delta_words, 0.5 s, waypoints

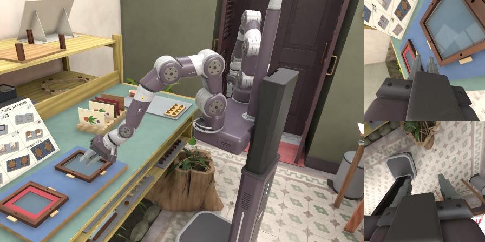R 351 614 1597, 0 100 1, 58 -1 81, 71. L -342 671 897, -75 66 -9, 64 75 18, 20. Base. Camera 786, 3 46 89, 100 -6 0

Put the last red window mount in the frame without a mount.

R right 0 L right 28 down 3 away 184 tipaway 24 ccw 11 tipleft 1
